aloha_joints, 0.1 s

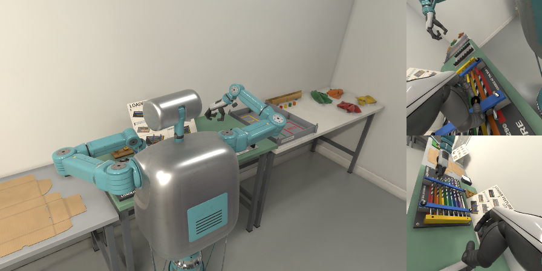R joints 95 95 -65 107 116 -77 -30, 403 -422 227, 1 0 -100, 70 71 1, 16, tips 17 25 106, 17 68 108, 6 43 74. L joints 89 31 -84 125 73 -60 16, 362 -14 97, 1 0 -100, -17 99 0, 9, tips 17 -30 106, 18 -63 107, 6 -44 64. Torso joints 270. Base. Camera -733 481 970, 70 -51 -50, -57 -82 5
[1.556, 0.537, -1.468, 2.189, 1.281, -1.043, 0.272, 0.09, 0.017, -0.030, 0.106, 0.018, -0.063, 0.107, 0.006, -0.044, 0.064, 1.651, 1.652, -1.133, 1.875, 2.018, -1.345, -0.527, 0.17, 0.017, 0.025, 0.106, 0.017, 0.068, 0.108, 0.006, 0.043, 0.074, 0.270, 0.000, 0.000, 0.000]

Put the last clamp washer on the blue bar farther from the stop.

[1.540, 0.510, -1.476, 2.240, 1.311, -1.037, 0.212, 0.06, 0.017, -0.031, 0.105, 0.018, -0.060, 0.106, 0.006, -0.044, 0.065, 1.651, 1.651, -1.133, 1.875, 2.017, -1.345, -0.527, 0.17, 0.017, 0.025, 0.107, 0.017, 0.068, 0.108, 0.006, 0.043, 0.074, 0.270, 0.000, 0.000, 0.000]
